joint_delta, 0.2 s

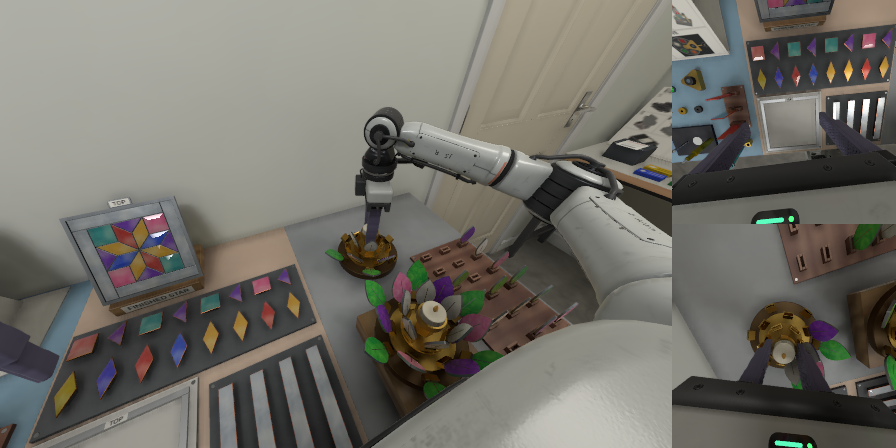R joints 77 54 -69 97 -96 101 160, 482 -301 83, 0 0 -100, -88 48 0, 44. L joints 120 64 -93 121 -67 103 -121, 352 269 219, 0 0 -100, 0 -100 0, 128. Torso joints 311. Base. Camera 148 -39 479, 67 -33 -66, -44 -90 0

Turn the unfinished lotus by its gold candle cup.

R501499504500501505502487 L501502501502501501500500 B500500500
